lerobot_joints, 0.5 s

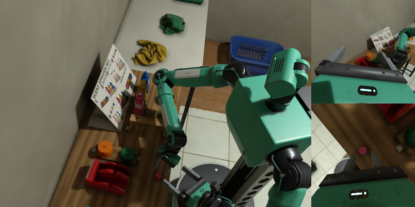R joints 53 34 -86 123 -144 77 52, 453 -42 63, 32 23 -92, 59 -81 0, 50. L joints 25 35 -1 136 -101 64 -29, 497 154 444, 52 -85 -13, -82 -44 -38, 110. Torso joints 720. Camera 766 530 1426, -23 -57 -79, -96 25 9
{"right_j1.pos": 53.0, "right_j2.pos": 34.4, "right_j3.pos": -86.0, "right_j4.pos": 122.5, "right_j5.pos": -143.6, "right_j6.pos": 76.9, "right_j7.pos": 52.0, "right_grip.pos": 45, "left_j1.pos": 25.5, "left_j2.pos": 34.8, "left_j3.pos": -1.1, "left_j4.pos": 136.3, "left_j5.pos": -100.9, "left_j6.pos": 63.7, "left_j7.pos": -28.7, "left_grip.pos": 100, "t1.pos": 719.9}

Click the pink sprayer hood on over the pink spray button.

{"right_j1.pos": 52.3, "right_j2.pos": 34.2, "right_j3.pos": -86.0, "right_j4.pos": 122.0, "right_j5.pos": -144.5, "right_j6.pos": 76.1, "right_j7.pos": 52.5, "right_grip.pos": 45, "left_j1.pos": 25.4, "left_j2.pos": 34.7, "left_j3.pos": -1.1, "left_j4.pos": 136.2, "left_j5.pos": -100.9, "left_j6.pos": 63.7, "left_j7.pos": -28.7, "left_grip.pos": 100, "t1.pos": 719.9}
